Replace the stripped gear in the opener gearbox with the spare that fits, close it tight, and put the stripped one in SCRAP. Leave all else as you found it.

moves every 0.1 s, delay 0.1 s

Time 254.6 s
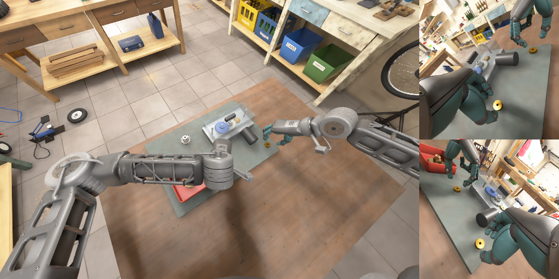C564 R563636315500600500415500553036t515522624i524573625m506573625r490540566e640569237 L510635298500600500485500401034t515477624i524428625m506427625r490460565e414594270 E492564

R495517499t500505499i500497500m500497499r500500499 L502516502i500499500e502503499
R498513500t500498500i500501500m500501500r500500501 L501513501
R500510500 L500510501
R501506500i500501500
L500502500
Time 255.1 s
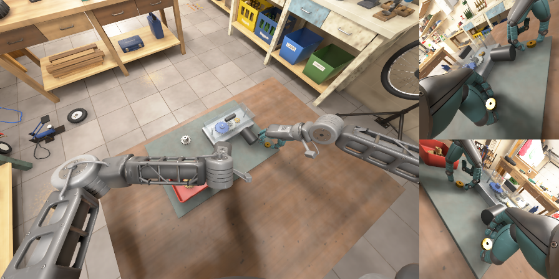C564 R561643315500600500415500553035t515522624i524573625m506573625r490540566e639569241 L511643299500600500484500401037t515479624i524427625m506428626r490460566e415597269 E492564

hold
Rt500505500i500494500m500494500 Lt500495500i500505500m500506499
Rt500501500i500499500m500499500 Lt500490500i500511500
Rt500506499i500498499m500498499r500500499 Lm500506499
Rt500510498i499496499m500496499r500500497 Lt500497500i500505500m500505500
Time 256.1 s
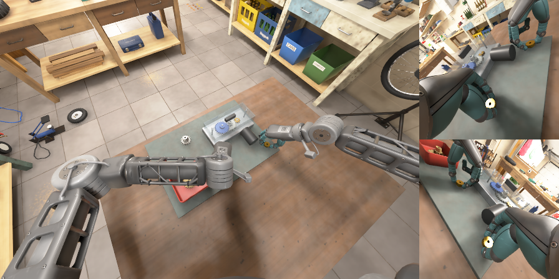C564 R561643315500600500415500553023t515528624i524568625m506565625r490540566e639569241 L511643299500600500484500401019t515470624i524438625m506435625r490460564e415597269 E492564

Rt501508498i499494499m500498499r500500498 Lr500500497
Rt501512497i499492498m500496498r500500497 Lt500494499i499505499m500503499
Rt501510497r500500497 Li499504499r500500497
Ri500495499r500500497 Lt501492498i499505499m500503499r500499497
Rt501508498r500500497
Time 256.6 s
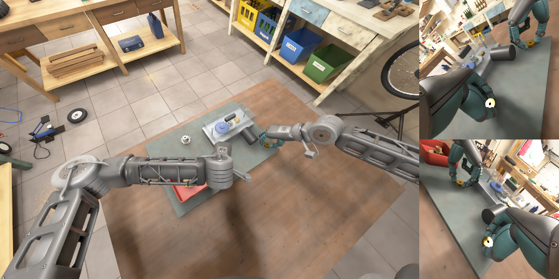C564 R561643315500600500415500553017t515532623i523564625m506563625r490540563e639569241 L511643299500600500484500401017t515470624i524439625m506436625r490459560e415597269 E492564

Rr500500497 Lr500499498
Ri499494499m499496499r500500497
Rt501508498r500501497
R500499500 L500499500t501493498r500499499
R500494500 L500496500
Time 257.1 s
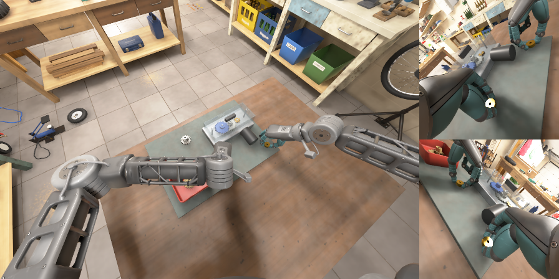C564 R561643315500600500415500553016t515532623i524564625m506562625r490541558e639569241 L511643299500600500484500401017t515469624i524439626m506436625r490458557e415597269 E492564

R500486500t501510498i499494498r500501499 L500490500
R500472501 L500480500
R499461501 L500470501
R498455502r499501499 L500463501
R497456505 L499459502e502480507
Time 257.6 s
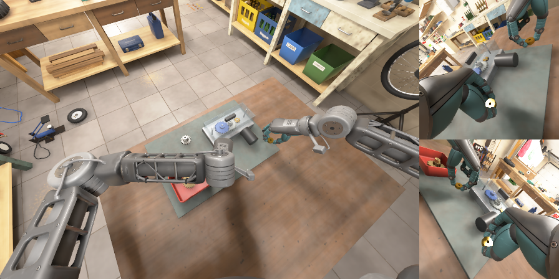C564 R561631315500600500415500553016t515532624i524564625m506562625r490542557e640568238 L511633299500600500485500401017t515469624i524439626m506436625r490457557e415595270 E492564

R491464513e495488512 L497462505
R485475522e490484525 L495468511
R479487531e484483536 L491479520
R475496537e479484541 L487488527
R472499539e475484542 L484494533
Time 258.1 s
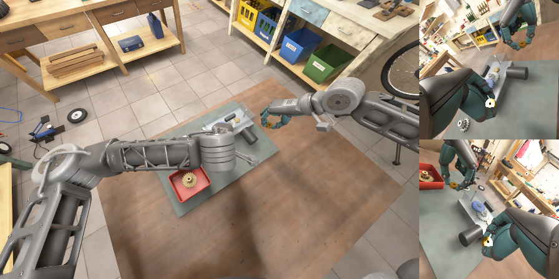C564 R554617326500600500415501553016t515532624i524564625m506562625r489543556e636562247 L508618305500600499484500401017t515469624i524439626m506436625r490457557e415586272 E492564

R472500539 L484497536
R473499539 L484498537
R474500538 L484500534
R480502529 L488502524
R487503518 L493504514
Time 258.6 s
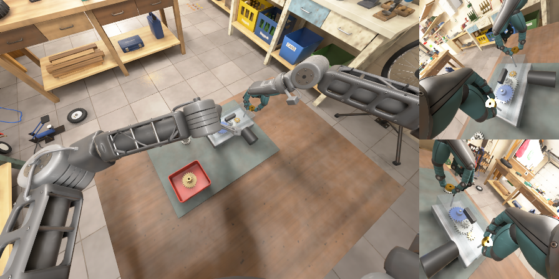C564 R540616346500600499415501553016t515532624i524564625m506562625r489543556e622556268 L500616322500600499484499401017t515469624i524439626m506436625r490457557e410585271 E492564

R495503507 L498504505
R499502502
hold
hold
R501502499 L501502500
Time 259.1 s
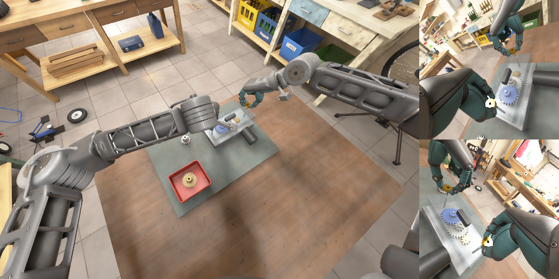C564 R538618349500600500415500553016t515532624i524564625m506562625r489543556e618557272 L499617325500600499484499401017t515469624i524439626m506436625r490457557e409585271 E492564

R501504499 L501505501
R501506499e501499499 L501507501
R501506500e500499500 L501506501
R500506500 L501505501
R500505500 L500505500
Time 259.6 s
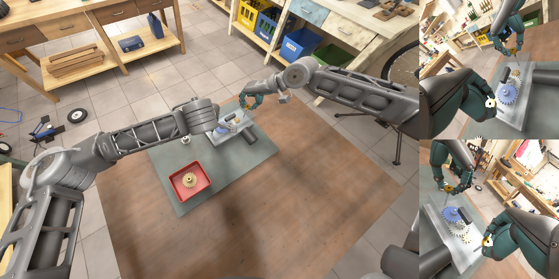C564 R538620349500600500415500553016t515532624i524564625m506562625r489543556e618557272 L499620325500600499485499401017t515469624i524439626m506436625r490457557e410586271 E492564

R500503500
L500501500
hold
hold
R500501500500500501500t500512497i499492498m501496499 L500502500
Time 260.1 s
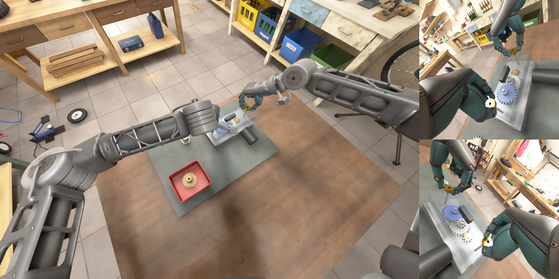C564 R538621349500600500415500553016t515532624i524564625m506562625r489543556e618557272 L499621325500600499485499401017t515469624i524439626m506436625r490457557e410587270 E492564

R500503500t500513496m501495498 L500503500501499501500
R500503500t501514496i499491498m500494498 L500503500
R500502500501502500500t501512496 L500502500500502500500
R500501500500513500500t501511497i498492498m500496499 L500502500500513500500e491497497
R500501500500524500500t501509497i498494498m500497499 L499501499500524500500t501491498m500504499
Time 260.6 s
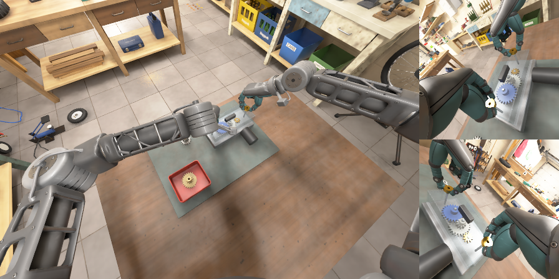C564 R538622349500600501417499555015t514532624i524563625m506562625r489543556e618558272 L499622325500600500482500402017t515470624i524439626m506437625r490457557e410587270 E492564

R500501499500531500500t502508498i499495498m500498499 L499501499500531500500t500490497i499505498m500505498
R500501499500533500500t502507499i499496499e500496499 L500501499500533500500t500488497i499506498r500499499
R500501499500534500500t502508498i499495499 L500501499500534500500i499507498e485489495
R500501500500537500500t502511497i499494498m500496499 L500501499500536499500t500488497m499506498e488480498
R500501500500540500500t502510497i499494498m500497499 L499501499500540499500e493482500
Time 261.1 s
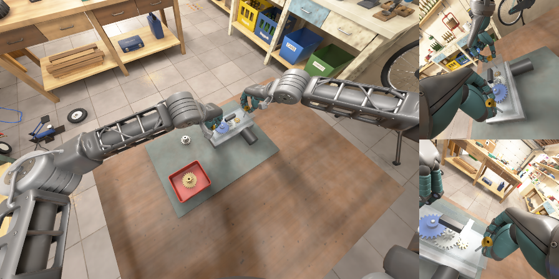C564 R538622348499600500459499591016t514532624i523563625m506562625r489543556e618554271 L499622325499600500432500426016t516469624i524439625m506436625r490456556e402585267 E492564

R500501499500543500500t502509498 L499501499500542500500t500489497i499506498m500506498
R499501499500545500500i499495499 L499501500500544500500t500491497i499505498m500505498
R499501500499546500500 L499501500500545500500t499492498m500504499
R499501500499548500500 L500501500500548500500t499493498i499505499
R499501500499552499500e457498525 L500500500500553500500t499491497m500505498
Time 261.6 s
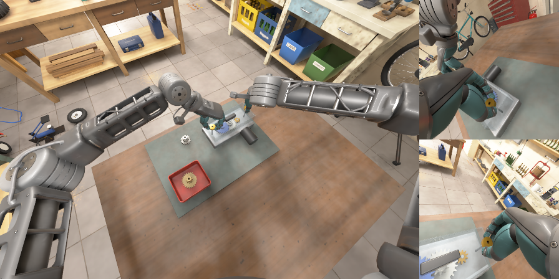C564 R538622348499600500535500594016t514531624i523563625m507562625r489543556e608551279 L499622325500600500400500495016t516469624i524439625m505436625r490456556e405582269 E492564

R499501500500556499500t503508498i499496499m500499500 L500500500500556500500t500490497i499506498
R499501500500557500500t503507498r501500501e452505522 L500501500501557500500
R499501500499547500500t502504499i500498500 L500500499500547500500t500495499i500503499m500503499
R499501500499529500500t500501500i501500500m500499500r499500500 L500500499500529500500t500500501i500499500m500500501
R499501500499513500500t500498500i500502500m500502500r499500499 L501500499500513501500t500502500i500497500m500497500
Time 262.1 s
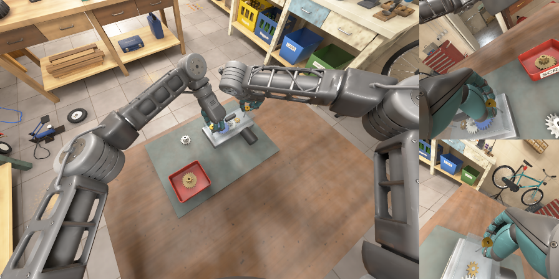C564 R538622348500600501595500531017t514530624i524563626m506562625r490543557e587553289 L499622325501600500434501575016t516470624i524440625m505437625r490456556e429581277 E492564

Rt501496500i500504500m500504500 Lt500503499i500495500m500495500
R499501500t501492500i499508500m500508500r501499502 Lt500507499i500489500m500493500r500501502
Rt501493500i500506500m500508500r501498506 Lt499507499i500492500r500501505
Rt501496500m500504500r501497507 Lt499504500m501497500r500501505
Rt501499500r500499506 Lr500501505
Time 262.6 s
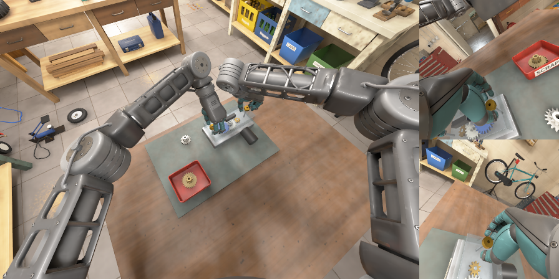C564 R537622348500600500597500525033t514522624i523571626m507571625r490541560e584554291 L499622325500600500439500579033t515478624i524430625m505430625r490457559e433580277 E492564

R501500500500487500500r500500504 L499500501501488500500t500499501r500501505e484502498
R502500501500465500500r500500503 L499500502501465500500r500502504
R502500500500448500500e540490483 L498500502500448500500r500501503e443509487
R501500499500442500500 L499500501500442499500
R500499500500444500500 L500499500500444499500r500500501
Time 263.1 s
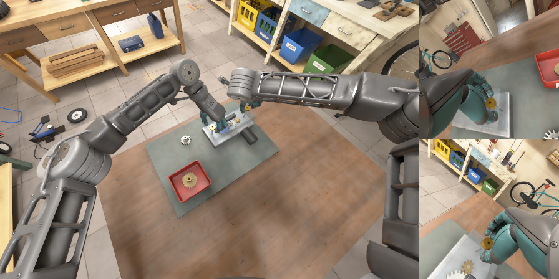C564 R538623349500600500571500571034t515522624i524571626m507571625r490540566e593552287 L498622326499600501407499538033t515477624i524429625m506429625r490460566e420583275 E492564

R500500500500450500500e540502477 L500500499500449498500e460495486
R500500500500454501500 L500500499500453498500
R500500500500456501500 L500500500500455499500
R501500501500456501500e523502481 L501500500499457499500e489494494
R501500501500458500500 L501499500499458499500
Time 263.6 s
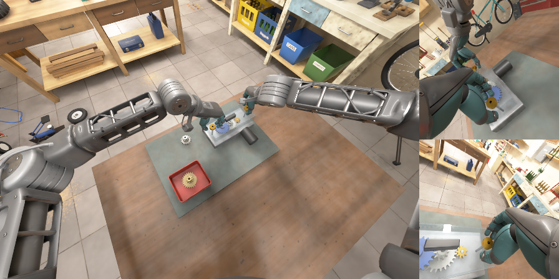C564 R538623348500600500490500600034t515522624i524571626m507571625r490540566e613553276 L498622326499600501412500452033t515477624i524429625m506429625r490460566e401579268 E492564

R501499502500461501500 L500500500499460500500
R500500501500464501500 L500500500500463500500
R500499501500465500500e504507498 L500500501500465500500
R500500500500465500500 L501500501500466500500
R499499501500465500500e499524505 L501499501500466500500
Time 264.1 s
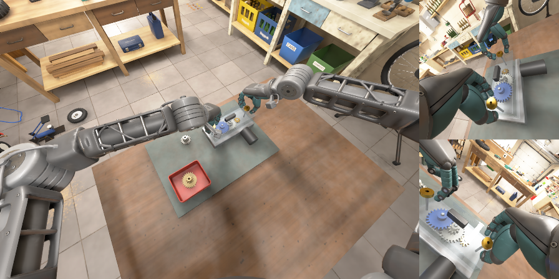C564 R538622349500600500430500572034t515522624i524571626m507571625r490540566e618556271 L498622326500600500461500408033t515477624i524429625m506429625r490460566e403578269 E492564

R500501500500465500500 L501500500500465500500
R501501499500463500500 L500500500500463500500
R500499500500457501500 L501500500500458500500
R500500501500452501500 L501500500500453500500e543501512
R499500501501447500500 L501500500499447500500e547485512
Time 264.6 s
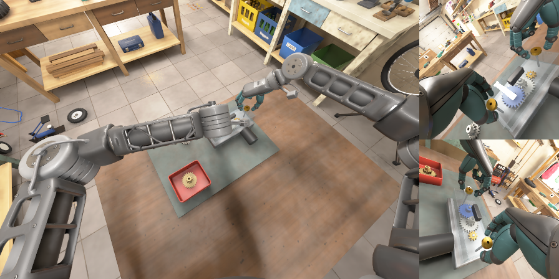C564 R538622349500600500401500510034t515522624i524571626m507571625r490540566e614566276 L499622326500600501529501404033t515477624i524429625m506429625r490460566e416579274 E492564

R499500501501444500500 L501501500499444500500e551465511
R499499501500442500500 L500499501500442500500
R500500500500441500500t500506500i500494500m500495500e438501526 L500499501500441500500t500495500i500504500m500504500e551475501
R500500499501441499500 L500501498499441500500e550468498
R500500500501442499500t500505500i500494500m500495500 L500498500500443501500t500495500i500505500m500504500e547468494
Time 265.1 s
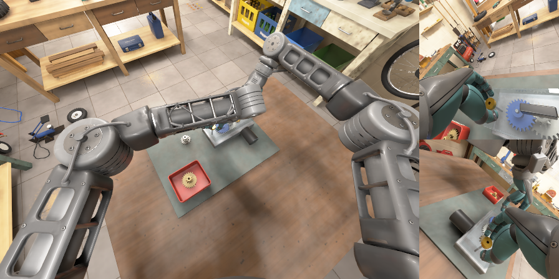C564 R538622349498600500439499421028t515525625i524568626m507568625r490540566e589570290 L499622325500600500597500475029t515475625i524431625m506431625r490460566e441569278 E492564

R500501500500449499500t500505500i500495500m500495500e451490509 L500500500499450500500t500495500i500505500m500504500e538483492
R500500499501457498500t500503499i500498499m500499499e463480504 L500499500500457500500i500505500m500504500e530490493
R502499501501463498500t501508498i499496499m500497499r500500498e474477501 L500500500500463500500t500498499i499500500m500501500e524496493
R501499501501475499500t501511497i499495498m500496498r500500497 L500500500500475500500t501493498i499502499m500502499r500500498e516497495
Rt500507498i500497499m500497499r500500497 L499500500t502487496i499505498m500504498r500500497
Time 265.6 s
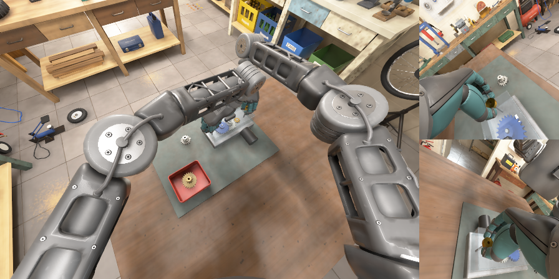C564 R538622349500600500515500401018t516530624i523563625m507564625r490540565e567564295 L499622326500600501585500553020t514471624i524436625m506435625r490460566e460560275 E492564

R500500500500508500500t499508498i500496499m499497499r500500497 L499501500499509500500t502484495i499506498m500506497r500500497
R500500500500525500500t499509498m499496499r500500497 L499501500499526500500r500500497e484498503
R500500500500542500500t499511497i499494499m500495498r500500497e524500498 L499501499500542500500t501485495i499506498m499506498r500500497e469503508
R500500500500553500500m500493498r500501497 L499500499500554499500r500500497e457512510
R500500501500559500500t501511497r500501497 L499500500500560499500r500500497e452513508
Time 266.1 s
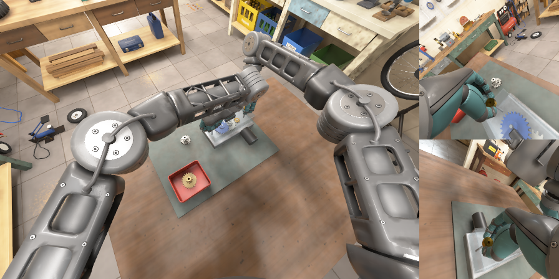C564 R538623349500600500476500403016t514532624i524562625m506564625r490540560e570563294 L499622325500600500598500517016t516469624i523438624m506437624r490459561e456559276 E492564

R499500500500560500500t502512496i499493498m500492497 L499500501501561500500r500499497
R499500501500561500500t502513496r500501498 L499499501502562500500
R500500501500561500500 L499500500501562500500
R500500501501559500500t501513496r500501499 L498500500500560500500r500499498
R500500501501556500500t501512496r500501499e544485469 L498500501500557500500
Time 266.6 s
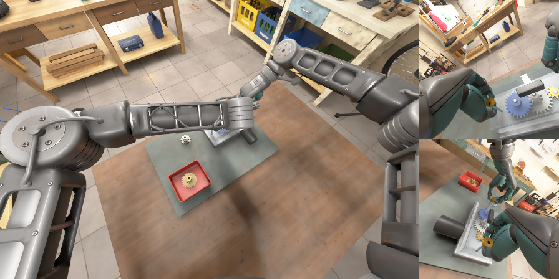C564 R538623349501600499403501475016t515532624i524561625m507563625r490542556e600560285 L499622325500600500561500421016t515468624i523438624m506437624r490458558e432558277 E492564

R500500501501550501500 L498500501501551500500
R500500501501543501500 L498500501501544500500
R500500501501539500500e509475486 L499500501501539500500t499485496i499506499r500499500
R501500501500536500500t501514496 L499500501501536499500
R501500501500532500500e492466494 L498500502500532499500
